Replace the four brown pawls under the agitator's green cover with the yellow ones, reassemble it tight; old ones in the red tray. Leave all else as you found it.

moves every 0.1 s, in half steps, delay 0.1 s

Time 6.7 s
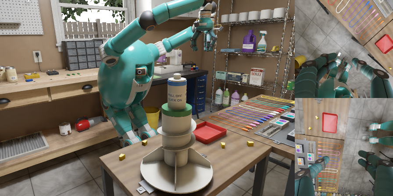C517 R572513512500600500427500568072t500455646i512544647m488544647e501479508 L593518561500600500478500402039t500529645i512473646m488473646e594486631

B510487494
B512483492
B514479491
B516475490
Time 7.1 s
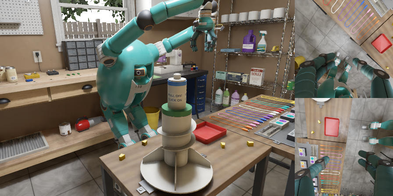C517 R569513500500600500428500570072t500455646i512544647m488544647e498479498 L591518549500600500476500403042t500530645i512471646m488471646e594486620

B519473489
B520470488
B522468487
B523466485
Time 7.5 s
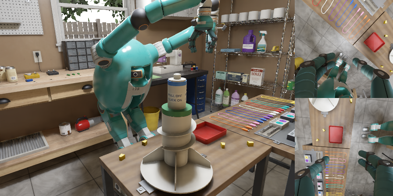C517 R563513484500600500430500572072t500455646i512544647m488544647e493479486 L587518532500600500473500404042t500530645i512471646m488471646e592486605

B524464485
B525463485
B525463484
B525463484
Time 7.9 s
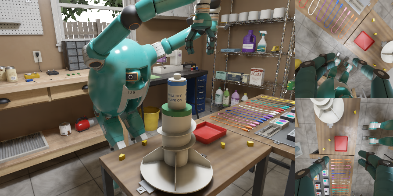C517 R553513457500600500434500575072t500455646i512544647m488544647e483479461 L579518504500600500468500405042t500530645i512471646m488471646e588486574

B525462484
B526462484
B525463484
B524465485
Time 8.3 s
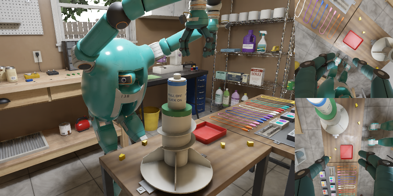C517 R544513436500600500438500578072t500455646i512544647m488544647e475479445 L572518481500600500464500407042t500530645i512471646m488471646e585486554

B522467486
B521469487
B519471488
R500500500 B518474489
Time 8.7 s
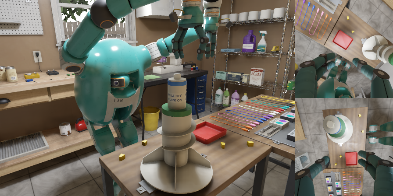C517 R533513413500600500441500581072t500455646i512544647m488544647e463479424 L563518457500600500459500409042t500530645i512471646m488471646e579486527

B516477490
B513481492
B511484494
B509488495
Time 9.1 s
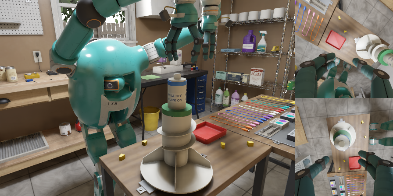C517 R526513401500600500444500583072t500455646i512544647m488544647e457479413 L558518444500600500457500410042t500530645i512471646m488471646e575486513

B506492496
B503496498
hold
hold
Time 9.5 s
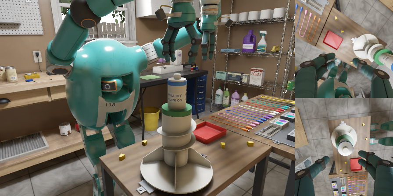C517 R525513397500600500444500583072t500455646i512544647m488544647e455479410 L557518441500600500456500410042t500530645i512471646m488471646e574486509

hold
hold
hold
R496520499
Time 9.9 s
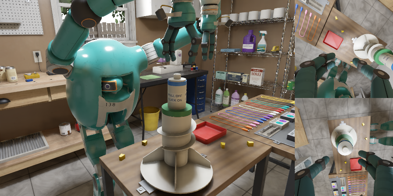C517 R525513398500600500444500583072t500455646i512544647m488544647e455479410 L557518441500600500456500410042t500530645i512471646m488471646e574486510

R489544499
R489562497
R491570498
R494574500
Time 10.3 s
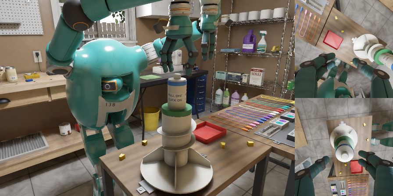C517 R523524397500600500444500583072t500455646i512544647m488544647e451482405 L557518441500600500456500410042t500530645i512471646m488471646e574486510

R498572501t500504500i500496500m500496500
R500560500t500505500i500495500m500495500
R500542500t500505500i500495500m500495500
R500522500t500505500i500495500m500495500
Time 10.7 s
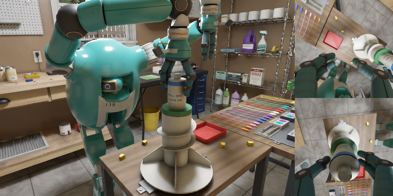C517 R523538397500600500444500583065t500458646i512540647m488540647e448487399 L557518441500600500456500410042t500530645i512471646m488471646e574486510

Rt500505500i500495500m500495500
Rt500505500i500495500m500495500
Rt500505500i500495500m500495500
Rt500505500i500495500m500495500
